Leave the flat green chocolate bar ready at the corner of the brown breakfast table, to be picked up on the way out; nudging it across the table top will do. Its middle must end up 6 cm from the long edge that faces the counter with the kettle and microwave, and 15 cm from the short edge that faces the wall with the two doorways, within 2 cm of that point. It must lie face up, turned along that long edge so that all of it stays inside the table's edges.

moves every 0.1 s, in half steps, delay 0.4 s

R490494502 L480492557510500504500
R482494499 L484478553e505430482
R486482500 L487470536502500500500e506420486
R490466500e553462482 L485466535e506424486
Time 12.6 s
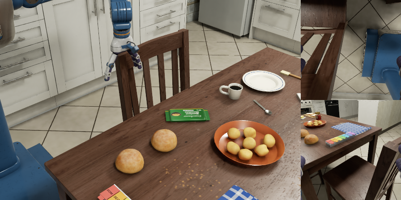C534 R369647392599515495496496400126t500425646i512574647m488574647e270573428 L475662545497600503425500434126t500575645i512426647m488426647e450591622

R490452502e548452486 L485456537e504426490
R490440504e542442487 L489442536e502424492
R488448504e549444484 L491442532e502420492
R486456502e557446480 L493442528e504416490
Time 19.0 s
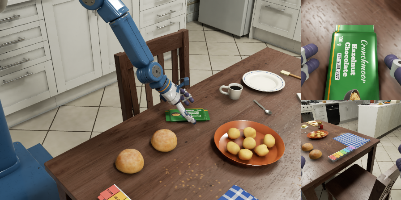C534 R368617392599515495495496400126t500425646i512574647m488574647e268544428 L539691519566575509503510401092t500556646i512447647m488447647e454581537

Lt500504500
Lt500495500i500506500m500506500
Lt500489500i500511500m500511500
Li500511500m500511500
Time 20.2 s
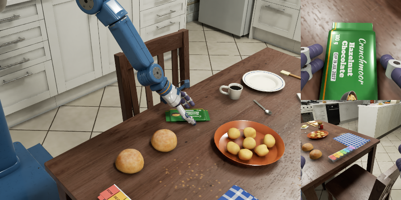C534 R368617392599515495495496400126t500425646i512574647m488574647e268544428 L539692518565575508503508400074t500547645i512457647m488454647e453584538

Lt500491499i500502500m500511499
Lt500493500i500498501m500509500
L479494521t500496500i500495501m500508500
L465494523504500498500t500497500m500507500
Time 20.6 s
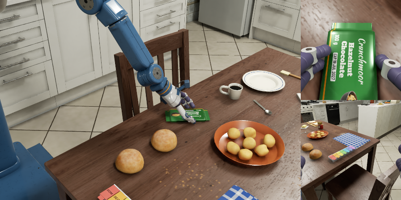C534 R368617392599515495495496400126t500425646i512574647m488574647e268544428 L539693518566575509504508400064t500543645i512467646m488455647e453584537

L449494522i500496500m500506500
L430496514t500497500
L418498505502502496500i500498500
L406498491t500498500m500505500
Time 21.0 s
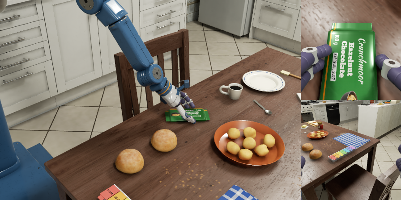C534 R368617392599515495495496400126t500425646i512574647m488574647e268544428 L538692518566575509504509400067t500543645i512464647m488455647e453583537

L401498481i500499500
L401498473502492502500
L403498469502484504500t500497500m500506500
L401498461500478504500t500496500i500501500m500507500
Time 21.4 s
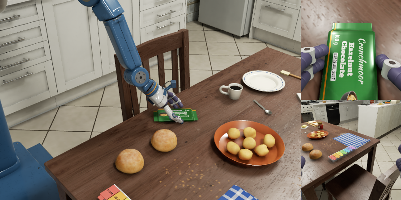C534 R368617392599515495495496400126t500425646i512574647m488574647e268544428 L526692517567574509503509400068t500543645i512462647m488455647e453577534

L405498459500474504500
L406498455500470506500t500495500
L408498449498468506500t500496500
L414498451498468506500
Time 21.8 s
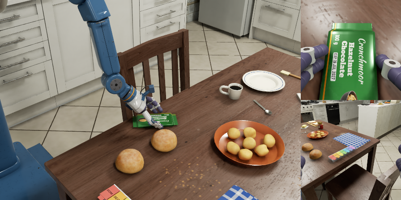C534 R368617392599515495495496400126t500425646i512574647m488574647e268544428 L503692508565574514513508401068t500544645i512461647m488455647e443571520

L416498449496468508500t500497500
L416498447496470508500
L414498445494470508500t500498500i500499500m500506500
L418498445494472510500
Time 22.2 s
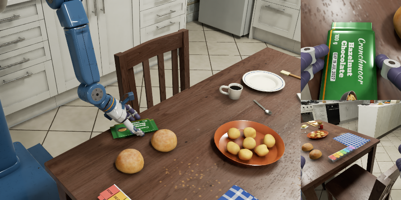C534 R368617392599515495495496400126t500425646i512574647m488574647e268544428 L485692496558577528535508407068t500543645i512462647m488455647e431572509

L422498447492474510500
L430498454492480508500t500497500m500507500
L443498464494486506500t500496500i500501500
L455498475496490506500t500495500
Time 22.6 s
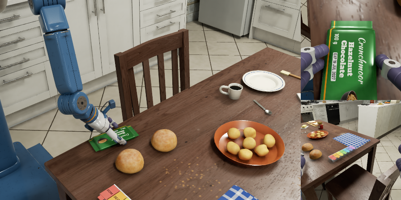C534 R368617392599515495495496400126t500425646i512574647m488574647e268544428 L468692484546581537554508416068t500543645i512462647m488455647e420575503

L467498485496494504500m500508500
L482498499m500507500
L490498508500500502500t500496500
Lt500497500
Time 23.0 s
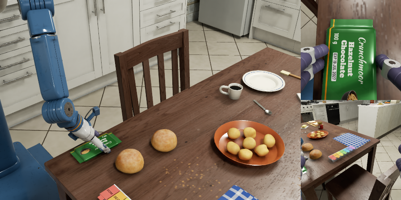C534 R368617392599515495495496400126t500425646i512574647m488574647e268544428 L457692475538584538563507422068t500544645i512461647m488455647e415577501

Li500499500m500506500
Lt500498500m500504500
L494498510t500499500i500499500m500501500
L494496510t500501500i500499500m500499500
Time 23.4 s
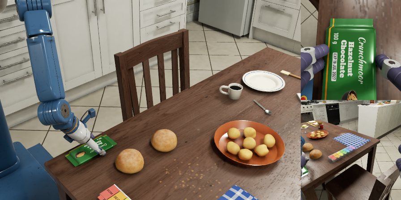C534 R368617392599515495495496400126t500425646i512574647m488574647e268544428 L454692472536585537564507423068t500543646i512462647m488455647e414578501

Lt500504500i500497500m500497500
L494494514t500506500i500493500m500495500
L494492512t500518500i500479500m500482500
L494486510500500500500t500521500i500477500m500482500
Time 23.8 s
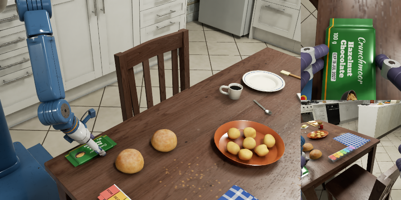C534 R368617392599515495495496400126t500425646i512574647m488574647e268544428 L454692472536586537564507423068t500543646i512461647m488454647e414578501

L494476508t500516499m500488499
L496464508t500507499m500496499
L498446508
L500430508
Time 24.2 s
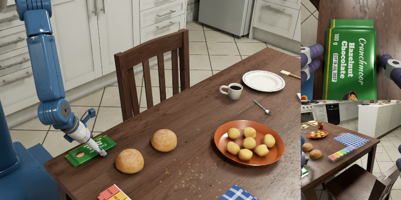C534 R369617392599515495495496400126t500425646i512574647m488574647e268544428 L454691473536586538564507424099t500558646i512445648m488440647e414576500

L504418508
L506416510
L506430510
L502450510
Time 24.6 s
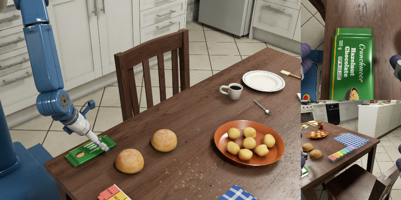C534 R369617392599515495495496400126t500425646i512574647m488574647e268544428 L455681474536585537564507423111t500565645i512437647m488436646e413564499

L500472506
hold
hold
hold
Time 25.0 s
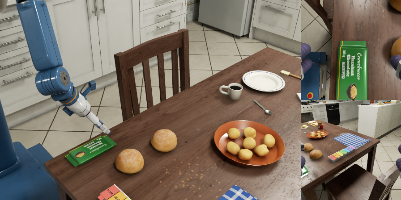C534 R368617392599515495495496400126t500425646i512574647m488574647e268544428 L457667475536586537564506424112t500565645i512436647m488436646e411551499

hold
hold
L494498502
hold
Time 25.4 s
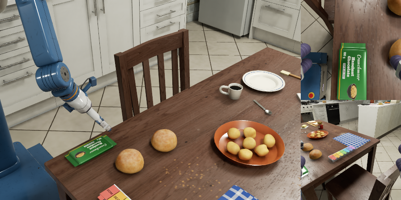C534 R369618392599515495495496400126t500425646i512574647m488574647e268544428 L457665475536585538564507424112t500565645i512436647m488436646e410549499

hold
L494498502
hold
hold
